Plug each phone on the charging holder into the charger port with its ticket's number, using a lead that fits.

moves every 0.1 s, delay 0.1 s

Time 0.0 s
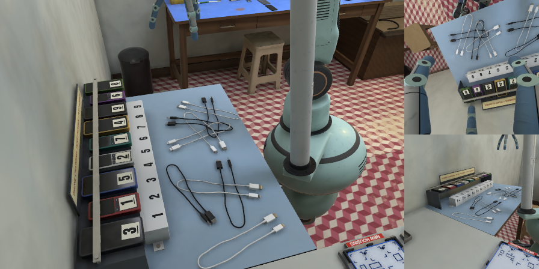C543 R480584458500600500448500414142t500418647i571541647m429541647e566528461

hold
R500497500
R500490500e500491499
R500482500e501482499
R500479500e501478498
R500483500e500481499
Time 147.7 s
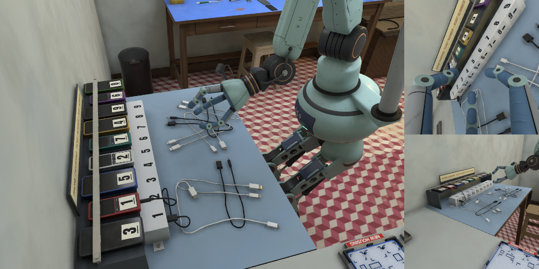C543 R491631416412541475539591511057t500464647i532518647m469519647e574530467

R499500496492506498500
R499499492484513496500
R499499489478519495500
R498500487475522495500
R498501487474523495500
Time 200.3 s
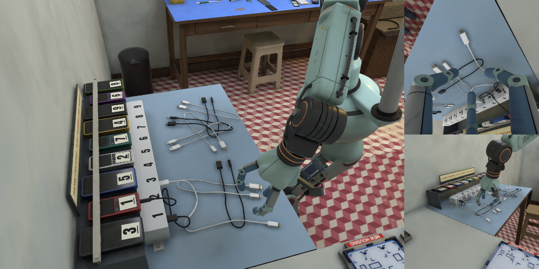C543 R528647357469595504414473456056t500464646i531518647m469518647e575554430

R513521490492531488500
R512523491494528489500
R510522493496522490500
R506514496498512494500
R502505499499504498500
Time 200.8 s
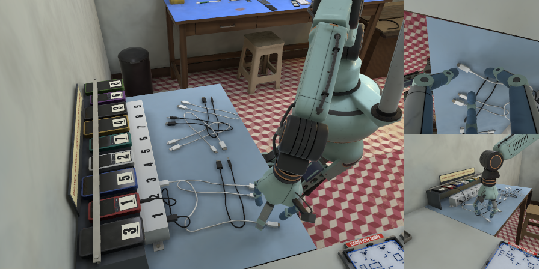C543 R535658352490600502401490509056t500464646i531518647m469518647e572561425

hold
hold
R499500500t500502500i493497500m506496500
Ri495498501m504497501
Ri495498501m505498501
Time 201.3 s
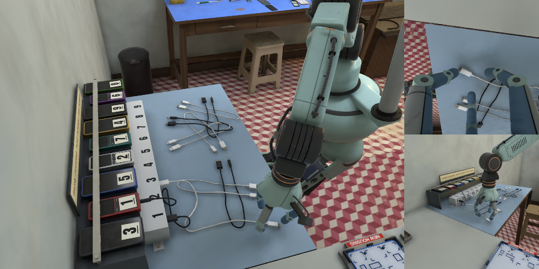C543 R536660352492600501401492513055t500464646i530517647m470517647e571562425

Ri496497501m505498501
Ri496497501m505498501
Ri496497501m504497501
Ri495497500m505497500
Ri494496500m506496500
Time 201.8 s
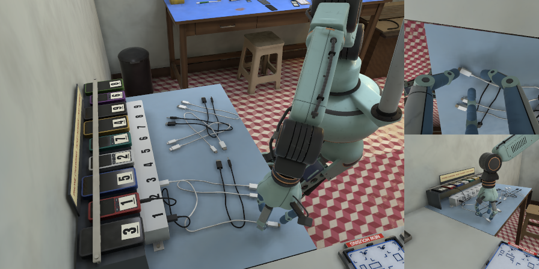C543 R536660352492600501401492513043t500466646i523513648m477514648e571562425

Ri493496499m507496499
Ri493496499m507496499
Ri494496498m506496498
hold
R500501500
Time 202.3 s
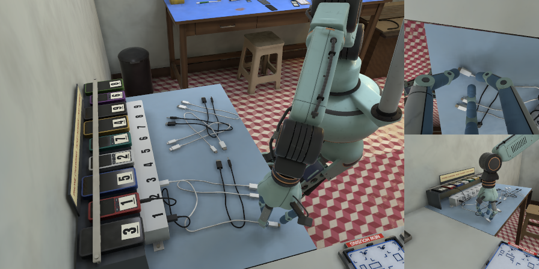C543 R536660352492600501401492513029t500466646i514508647m486508647e571562425

R500504500500501499500
R499508500500502499500i499500500m501500500
R499509500500502499500
R500508500
R500506500
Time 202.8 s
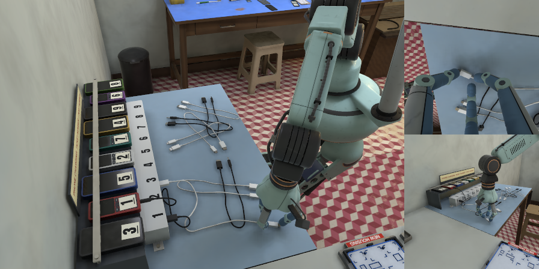C543 R536662352493600501401493515025t500466646i512507646m488507646e570564424

R500505500
hold
hold
Rt500501500
hold
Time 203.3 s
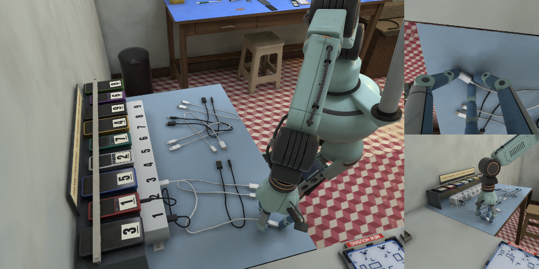C543 R536664352494600501401494515025t500466646i512507646m488507646e570565424

Rt500502500i497498500m503498500
Ri494497499m505497499
Ri494497499m506497499
Rm505497499
Rt500499500i493496497m506496498
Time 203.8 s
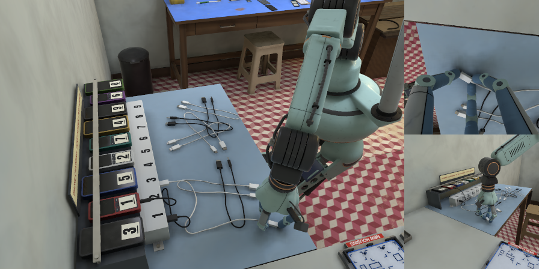C543 R536664352494600501401494515020t500467647i509505647m491505647e570565424

Ri492496497m507496497
Rt500499500i491496496m509496496
Ri490497495m510497495
Rt500501500i488498494m512497494
Rt500502499i487499494m512498494
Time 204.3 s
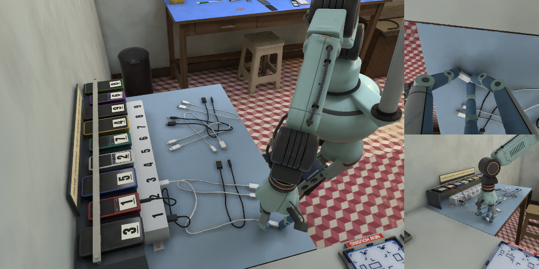C543 R536664352494600501401494515019t500465647i508503647m492503647e570565424

hold
hold
hold
R499498500499500493500t500499501i499500500m501500500
R497495500497500486500t500506499i491496495m509496495
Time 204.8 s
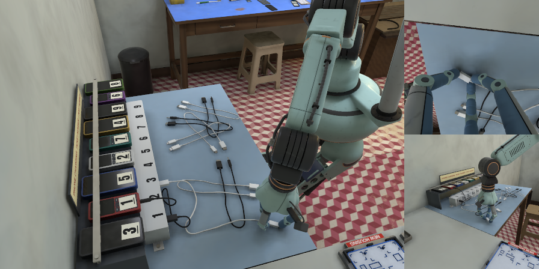C543 R536664352494600501401494515018t500466646i508503647m492503647e570565424

R495493500497500483500t500513496i483491489m518491489
R495494501497500482500t500518494i476488483m524488483
R496495501497500482500m524490484
R496496500496500481500t500513495
R496497500496500481500
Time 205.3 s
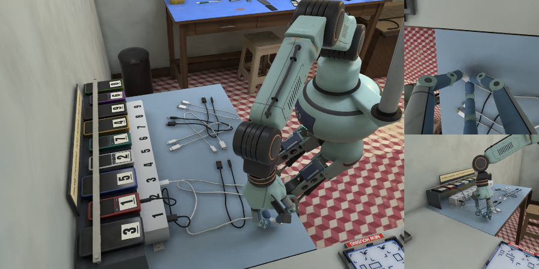C543 R535661352523597497404524514013t500472645i507500646m492500646e562571425

R495499500497500481500t500514495i476491485
R496499500497501482500
R497500500497501483500
R498499501498500489500
Ri476490483m525491484
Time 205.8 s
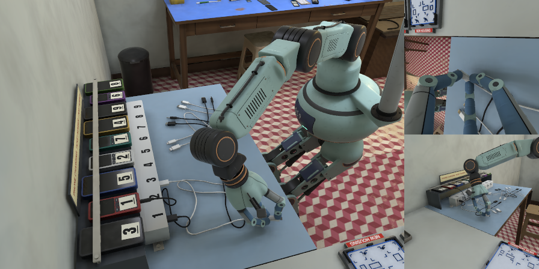C543 R534660352554584491417555513012t500472646i507500646m492500646e552589424

R501499500500500499500
hold
hold
Rt500507501
Rt500506502i484494491m516494491
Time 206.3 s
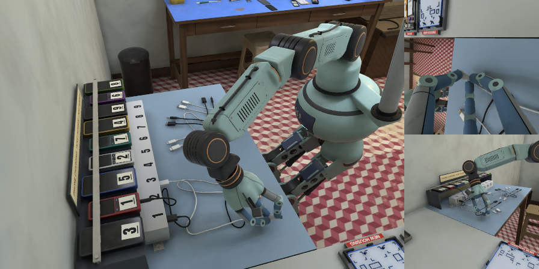C543 R534659352558581491420558512012t500472646i507499646m492499646e551592424

hold
Ri484497492m515497492
hold
Rt500507500
hold
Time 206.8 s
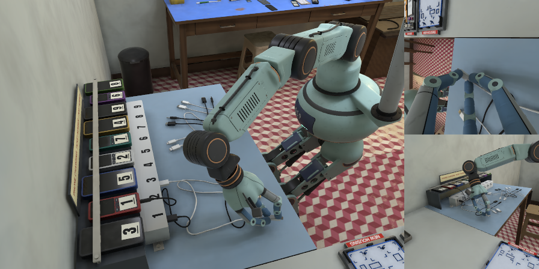C543 R534659352558581491420558512013t500472649i507498647m492498646e551592424

hold
hold
Rt500502501
hold
Rt500502501
